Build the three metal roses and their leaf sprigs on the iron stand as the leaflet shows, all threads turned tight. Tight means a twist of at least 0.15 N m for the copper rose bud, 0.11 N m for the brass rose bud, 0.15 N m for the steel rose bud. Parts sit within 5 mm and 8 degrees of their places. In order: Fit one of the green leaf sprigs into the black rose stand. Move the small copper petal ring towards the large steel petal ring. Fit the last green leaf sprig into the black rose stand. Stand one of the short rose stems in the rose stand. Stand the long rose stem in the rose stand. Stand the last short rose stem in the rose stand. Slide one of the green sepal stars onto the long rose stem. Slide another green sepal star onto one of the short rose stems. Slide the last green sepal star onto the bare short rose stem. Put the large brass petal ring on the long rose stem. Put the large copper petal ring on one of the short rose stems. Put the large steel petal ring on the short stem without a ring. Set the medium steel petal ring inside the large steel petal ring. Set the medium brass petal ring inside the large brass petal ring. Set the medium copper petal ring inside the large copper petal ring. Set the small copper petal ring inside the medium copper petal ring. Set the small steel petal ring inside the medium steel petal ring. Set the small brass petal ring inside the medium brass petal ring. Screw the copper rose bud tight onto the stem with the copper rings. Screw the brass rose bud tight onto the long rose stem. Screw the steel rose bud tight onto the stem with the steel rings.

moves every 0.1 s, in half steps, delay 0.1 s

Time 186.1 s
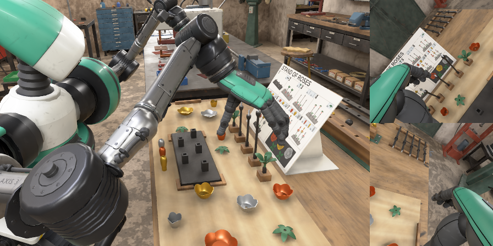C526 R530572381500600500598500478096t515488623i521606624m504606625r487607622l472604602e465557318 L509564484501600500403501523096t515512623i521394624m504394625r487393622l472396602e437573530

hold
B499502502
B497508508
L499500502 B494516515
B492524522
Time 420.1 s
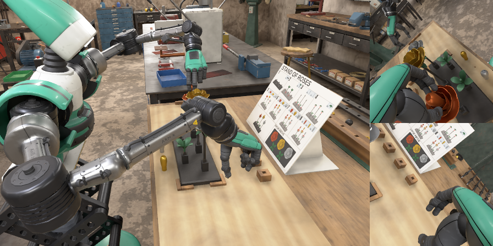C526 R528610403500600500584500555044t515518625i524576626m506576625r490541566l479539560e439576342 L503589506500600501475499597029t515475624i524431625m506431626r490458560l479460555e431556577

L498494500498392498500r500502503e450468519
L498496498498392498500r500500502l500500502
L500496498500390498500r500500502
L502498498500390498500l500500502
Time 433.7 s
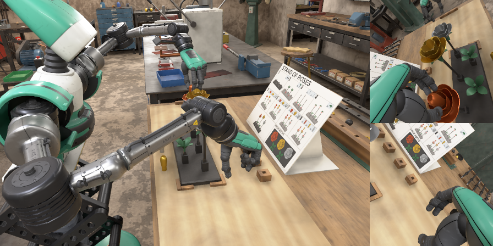C526 R528609403500600500584500554044t515518625i524576626m506576625r490541566l479539560e439576342 L502589506500600500431500573029t515475624i524431625m506432625r490461565l478461557e423549579

L500498498500392498500r500499501l500500502
L500500498500392498500e508440463
L502500500500392498500e530448451
L500500502502392500500
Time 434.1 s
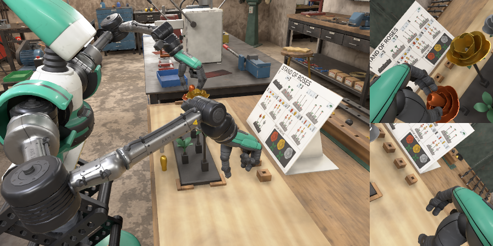C526 R528610403500600500584500554044t515518625i524576626m506576625r490541566l479539560e439576342 L502589506501600499400501506029t515475624i524431625m506432625r490460566l478461559e424539573

L500498500502392500500
L500498500502392498500
L500498500502392500500e553458407
L500500500502392500500
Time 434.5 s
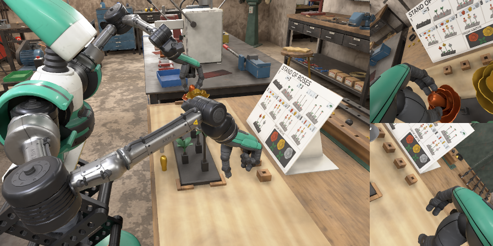C526 R528609403500600500584500554044t515518625i524576626m506576625r490541566l479539560e439575342 L502589506501600498424500435029t515475624i524431625m506432625r490460566l478461560e435530558

L500498500502392500500e543472402
L498500500502392502500
L498498500502398500500e536498426
L498500500502434500500
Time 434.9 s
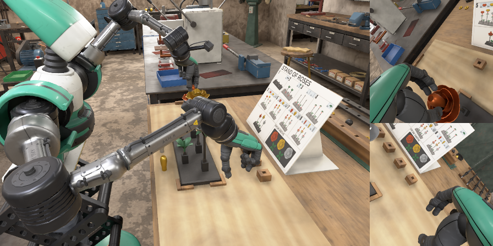C526 R528610403500600500584500554044t515518625i524576626m506576625r490541566l479539560e439576342 L502589506501600499490499401029t515475624i524431625m506432625r490460566l478461560e443527541

hold
L498500502500496502500
hold
Lt500498500i500502500m500503500
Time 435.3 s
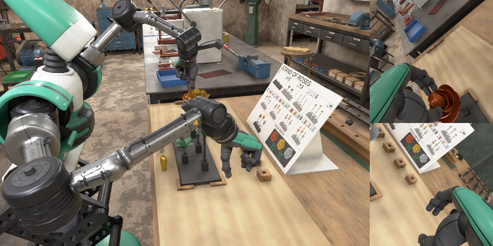C526 R528609403500600500584500554044t515518625i524576626m506576625r490541566l479539560e439576342 L502589506501600499510499401029t515475624i524431625m506432625r490460566l478461560e445527538

Lt500496500i500504500m500505500
L502498500500502500500t500496500
L500498500500504500500t500496500i500504500m500505500
L500500502500506500500t500496500i500504500
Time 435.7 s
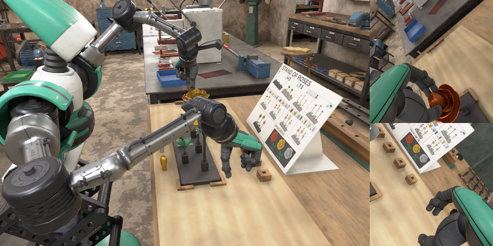C526 R528610403500600500584500554044t515518625i524576626m506576625r490541566l479539560e439576342 L502589506501600500509499400021t515472624i524435625m506436625r490460566l478461560e445527538

L500500500500512500500t500501500i500504500m500501500
L500500500500524500500t501487496i499504498m500505497r500500499l501500499
L500500500500556500500t502474491i498509497m499511495r500500497l501500497
L500500500500586500500t503470488i498512496m499513494e463492558
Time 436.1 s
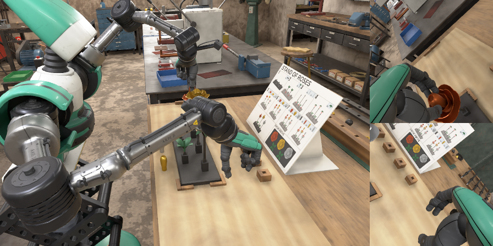C526 R528610403500600500584500554044t515518625i524576626m506576625r490541566l479539560e439576342 L503589506500600500495500400017t516470624i524437625m506439625r490460565l479461559e443527542

L498498502500604500500t502473489r500500497l501500497
L498498502500608500500i498514495r500500497
L500498500500608500500t501476491r500500497l501499498e450528591
L500498500500608500500t501478492i498513496m500512496r500500497l500500498
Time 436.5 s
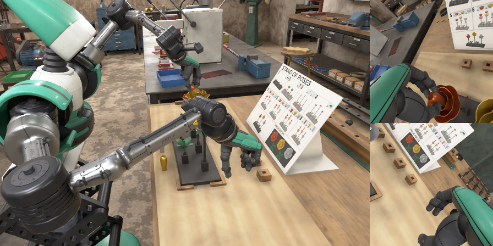C526 R528610403500600500584500554044t515518625i524576626m506576625r490541566l479539560e439575342 L502589506500600500430500429015t516468624i524437625m506439625r490460561l479461555e433529559

L500498500500608500500t500479492i498511496m500511496l500500498e448550587
L498498500498608500500t500481493i499510497m500510496r500499497l500500498
L498500500498608500500t500482494i499509497m500509496l500499498e460562568
L500500500498608500500t499484494m500508496
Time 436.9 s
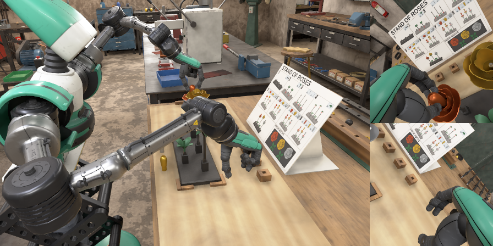C526 R528610403500600500584500554044t515518625i524576626m506576625r490541566l479539560e439576342 L502589506500600500400500498015t516468624i524437625m506439625r490459558l479460553e424541574

L500498500498606500500t499484495i499508498m500508497r499499499l500499499
L500500500498604502500t499485495i499507498m500507497l500499499
L502500500498606502500t499483495i499508498m499508497r500499499
L502498502498608502500r500498499e537528490
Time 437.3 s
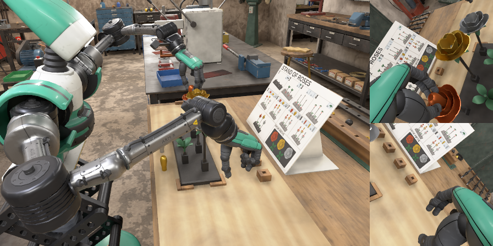C526 R528610403500600500584500554044t515518625i524576626m506576625r490541566l479539560e439575342 L502589506501600501426500567016t516469624i524437625m507439625r490458557l478459551e425551579

L500498500498608502500l500499500
L500498498500608502500
L498500498500610502500t500485495e574516452
L498500498500610502500i498507498m500507497
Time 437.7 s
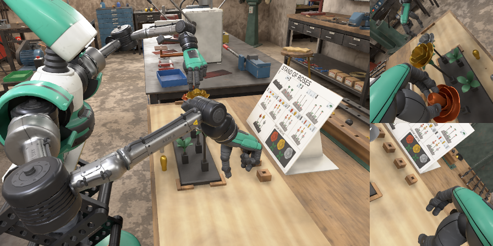C526 R528609403500600500584500554044t515518625i524576626m506576625r490541566l479539560e439575342 L503589506502600500493500600016t515469624i524438625m505439625r490457556l478458551e437555573

L498498498500610502500t500486495e579504426
L498500498500604502500t499486496i499506498
L498498498502570502500
L498498500502530502500t500484495i499507497
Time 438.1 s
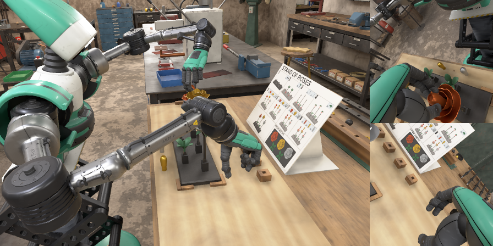C526 R528610403500600500584500554044t515518625i524576626m506576625r490541566l479539560e439576342 L503589506502600499562500579016t515469624i524438625m505439625r490457556l478458551e449557560

hold
hold
Lt500483494i498508498m500508497
Lt500482494
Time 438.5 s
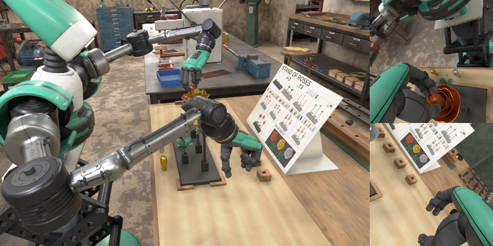C526 R528609403500600500584500554044t515518625i524576626m506576625r490541566l479539560e439576342 L502589506501600499567500575016t515469624i524438625m505439625r490457556l478458551e450557560

L498498498m500509496
Li499509497
hold
hold
L498498500500498500500t500490497i499504498m500504498
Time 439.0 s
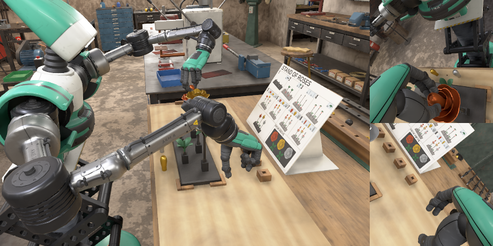C526 R528610403500600500584500554044t515518625i524576626m506576625r490541566l479539560e439576342 L502589506501600499566500575015t515469624i524438625m505439625r490457556l478458551e450557559

L498498500500496500500t500499500i499500500m500501500
L498496500500490500500t500501500i500499500m500499500
L500498500500478500500t500501500i500499500m500499500e486490515
L500498500500446500500t500501500i500498500m500498500
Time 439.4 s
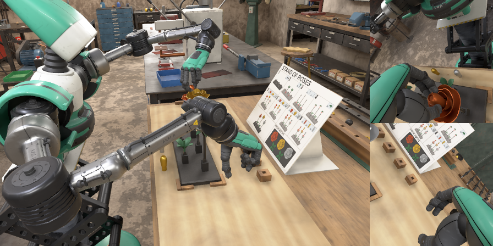C526 R528610403500600500584500554044t515518625i524576626m506576625r490541566l479539560e439576342 L502589505501600500560500580020t515471624i524436625m505437625r490457556l478458551e449556561

L500498502500414500500t500502500i500497500m500497500
L500500502498396500500t500504500i500495500m500495500r500501502l500501501e428498571
L500500502498390498500i500497500r500502506l501502505
L498500500498390498500m501497500r500501504l500501503e424486554
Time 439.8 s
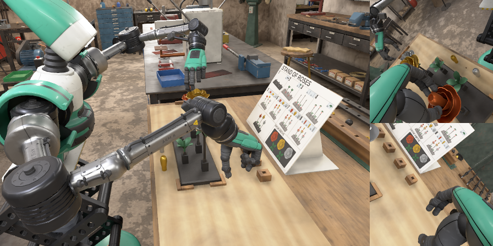C526 R528610403500600500584500555044t515518625i524576626m506576625r490541566l479539560e439576342 L503589506501600500497500600028t515475624i523431625m505433625r490458559l478459553e436555573

L498498500498392500500r500503504l501501505
L500498500498392500500r500502504l501501504
L500498500500392498500e454468513
L500498498500394498500r500500502l500500502
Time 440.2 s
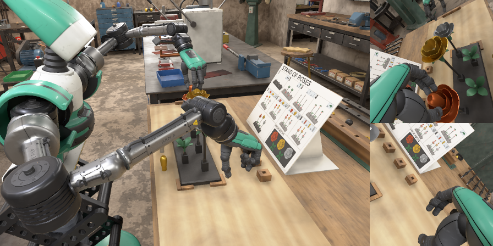C526 R528610403500600500584500554044t515518625i524576626m506576625r490541566l479539560e439575342 L502589506500600500429500570029t515475624i523431625m506431625r490461564l479461558e424550579

L500498500500394498500r500500502l500500501e484448484
L500500500500394498500r500499501
L500500500500392498500r500499501e517434452
L502498500502392498500e538446444
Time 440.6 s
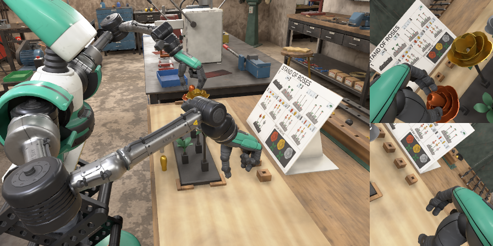C526 R528609403500600500584500554044t515518625i524576626m506576625r490541566l479539560e439576342 L502589505500600498400500503029t515475624i523431625m506431625r490460566l479461559e424539574

L502498500502392498500
L500500500502390500500
L500500500502390500500
L500500500502390500500e553466405
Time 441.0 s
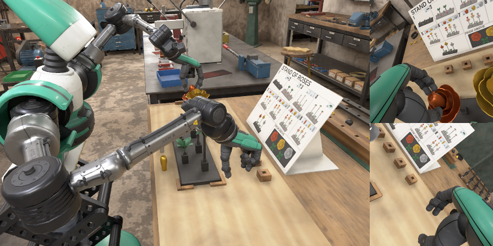C526 R528610403500600500584500554044t515518625i524576626m506576625r490541566l479539560e439575342 L502589506501600498427499432029t515475624i523431625m506431625r490460566l479461559e434531559

L500500500502392500500e545468402
L498498500502392502500
L498498500502396502500e541498422
L498500500502430502500
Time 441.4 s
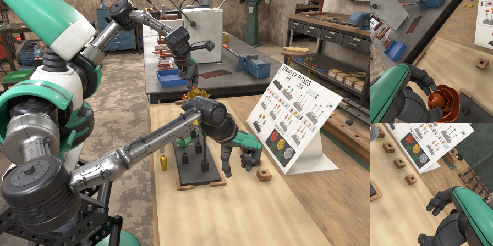C526 R528610403500600500584500554044t515518625i524576626m506576625r490541566l479539560e439575342 L502589506501600499494499400029t515475624i523431625m506431625r490460566l479461559e443527542

L500500498502470500500
hold
hold
hold
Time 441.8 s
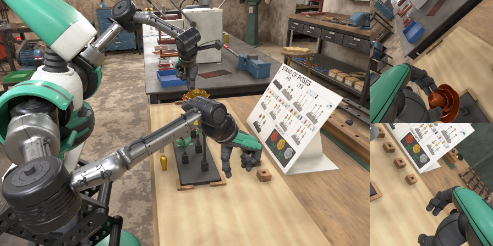C526 R528609403500600500584500554044t515518625i524576626m506576625r490541566l479539560e439575342 L502589506501600500507500400029t515475624i523431625m506431625r490460566l479461559e445528539

L500498500
Lt500495500i500504500m500505500
L500498502500502500500
L500500502500504500500t500495500i500504500m500505500
L500500500500504500500t500495500i500504500m500504500
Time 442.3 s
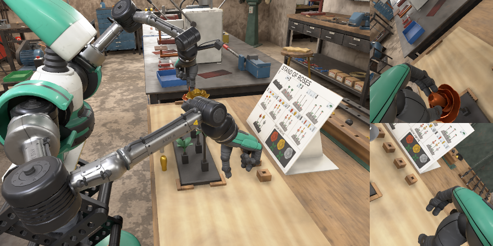C526 R528610403500600500584500554044t515518625i524576626m506576625r490541566l479539560e439575342 L502589506501600500506500400021t515471625i523435625m506436625r490460566l479461559e445528539

L498500500500508500500t500501500i500504500
L498500500500514500500t500495499i500501500m500503499
L500500500500534500500t502481494i499506498m499507497r500500498l500500498
L500500500500568500500t503471489i498511496m499511495r500500497
